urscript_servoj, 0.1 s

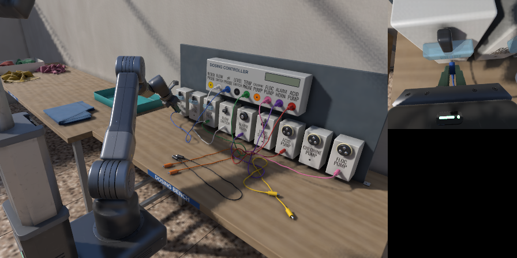R joints -44 59 53 -34 46 63, 714 424 63, 58 0 -81, 0 -100 0, 13. Torso joints 395. Base. Camera -241 -637 615, 65 63 -43, 70 -71 1
servoj([-0.7605, 1.0235, 0.9247, -0.5885, 0.8098, 1.0948])
rq_move(225)
set_torso([0.395])
set_base([0.000, 0.000, 0.0000])

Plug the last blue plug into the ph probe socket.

servoj([-0.7486, 1.0465, 0.8796, -0.5768, 0.8202, 1.0688])
rq_move(255)
set_base([0.000, 0.000, 0.0010])
